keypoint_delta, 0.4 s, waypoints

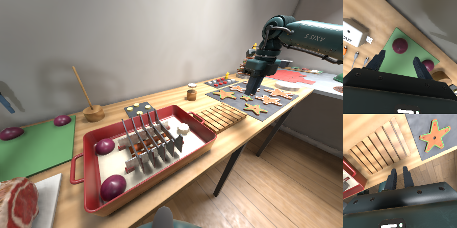R 327 190 441, -1 100 0, 95 1 31, 18. L -630 230 328, 1 100 0, 57 0 82, 76. Base. Head -3 34. Camera 340, 0 56 83, 100 0 0

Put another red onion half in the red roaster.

R500500500500500500500500500 L499573501500500502500500502 B500500500
